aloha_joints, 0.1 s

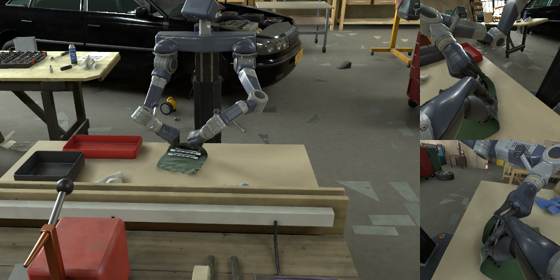R joints 27 39 -33 76 70 -112 -42, 427 -127 879, -47 11 -87, 23 97 0, 0, tips 15 39 125, 17 51 126, 6 45 63, -10 43 56, -22 42 51. L joints 7 69 -74 43 111 -95 -60, 455 -8 879, -49 8 -87, 23 97 -4, 0, tips 15 -40 125, 24 -49 125, 5 -50 125, -10 -43 56, -22 -42 51. Torso joints 562. Base. Camera 2229 151 1744, -90 -5 -43, -6 100 -1
[0.126, 1.200, -1.298, 0.750, 1.936, -1.653, -1.052, 0.00, 0.015, -0.040, 0.125, 0.024, -0.049, 0.125, 0.005, -0.050, 0.125, -0.010, -0.043, 0.056, -0.022, -0.042, 0.051, 0.476, 0.684, -0.568, 1.321, 1.220, -1.958, -0.738, 0.00, 0.015, 0.039, 0.125, 0.017, 0.051, 0.126, 0.006, 0.045, 0.063, -0.010, 0.043, 0.056, -0.022, 0.042, 0.051, 0.562, 0.000, 0.000, 0.000]

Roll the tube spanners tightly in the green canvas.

[0.105, 1.209, -1.295, 0.710, 1.938, -1.663, -1.069, 0.00, 0.018, -0.071, 0.111, 0.019, -0.034, 0.118, 0.005, -0.036, 0.117, -0.011, -0.043, 0.055, -0.021, -0.042, 0.051, 0.489, 0.714, -0.606, 1.284, 1.252, -1.941, -0.738, 0.00, 0.019, 0.071, 0.110, 0.023, 0.022, 0.110, 0.006, 0.044, 0.063, -0.010, 0.043, 0.056, -0.021, 0.041, 0.052, 0.563, 0.000, 0.000, 0.000]
